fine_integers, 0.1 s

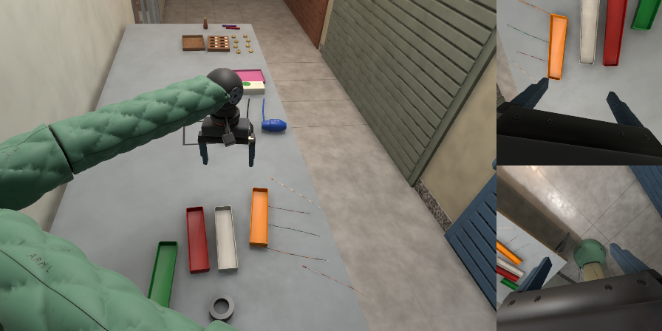R 641 31 371, 0 0 -100, 0 -100 0, 110. L 572 631 187, 1 -6 -100, -37 93 -6, 110. Camera 34 334 751, 66 29 -69, 45 -89 5
64077,3124,37077,31392,9,-40,11000,57191,63106,18667,-5952,30801,-950,11000

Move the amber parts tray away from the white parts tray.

64056,3118,37092,31402,9,-22,11000,56788,62885,18173,-6170,30728,-823,11000
